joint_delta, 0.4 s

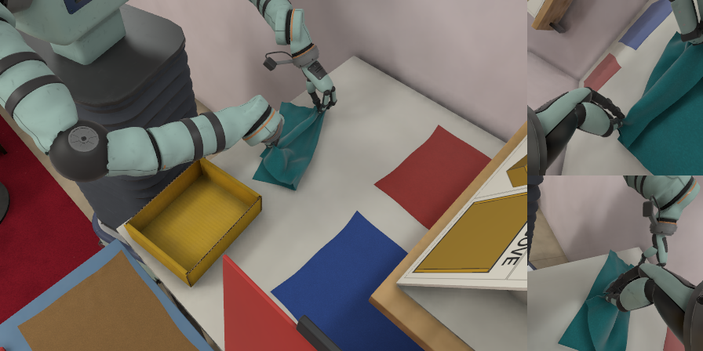R joints 62 29 -73 79 106 -55 -28, 449 25 57, -1 0 -100, -6 100 0, 0, tips 14 38 103, 18 47 105, 6 45 104. L joints 22 36 -33 105 39 -75 56, 491 191 47, 6 -1 -100, -98 19 -7, 0, tips 11 -39 102, 19 -46 105, 1 -44 104. Torso joints 313. Base. Camera 739 -506 780, -29 50 -81, 87 49 -1

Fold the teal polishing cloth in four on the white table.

R532492521458538470500500t504531479i498476486m498490494 L516484520506527409562500t507469479i497525486m503511494
